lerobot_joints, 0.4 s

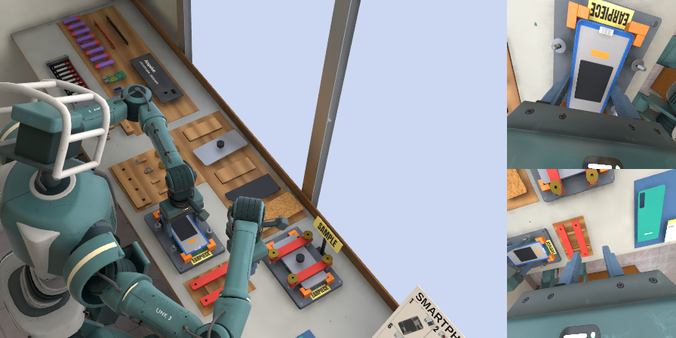R joints 124 73 -104 121 -72 101 -130, 353 -311 181, 1 -1 -100, -2 -100 1, 40. L joints 83 9 -91 109 83 -91 9, 329 -38 22, 0 0 -100, -100 0 0, 76. Torso joints 368. Base. Camera -154 -991 1545, 39 51 -77, 84 -55 5
{"right_j1.pos": 124.2, "right_j2.pos": 72.6, "right_j3.pos": -104.2, "right_j4.pos": 121.2, "right_j5.pos": -72.3, "right_j6.pos": 100.7, "right_j7.pos": -130.2, "right_grip.pos": 37, "left_j1.pos": 82.8, "left_j2.pos": 9.4, "left_j3.pos": -90.7, "left_j4.pos": 108.6, "left_j5.pos": 82.6, "left_j6.pos": -90.8, "left_j7.pos": 9.1, "left_grip.pos": 69, "t1.pos": 368.1, "forward.pos": 0.0, "left.pos": 0.0, "turn_left.pos": 0.0}

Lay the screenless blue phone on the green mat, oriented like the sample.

{"right_j1.pos": 124.2, "right_j2.pos": 72.6, "right_j3.pos": -104.2, "right_j4.pos": 121.2, "right_j5.pos": -72.3, "right_j6.pos": 100.7, "right_j7.pos": -130.1, "right_grip.pos": 37, "left_j1.pos": 82.1, "left_j2.pos": 9.5, "left_j3.pos": -91.3, "left_j4.pos": 108.4, "left_j5.pos": 81.7, "left_j6.pos": -90.2, "left_j7.pos": 8.9, "left_grip.pos": 64, "t1.pos": 368.2, "forward.pos": 0.0, "left.pos": 0.0, "turn_left.pos": 0.0}
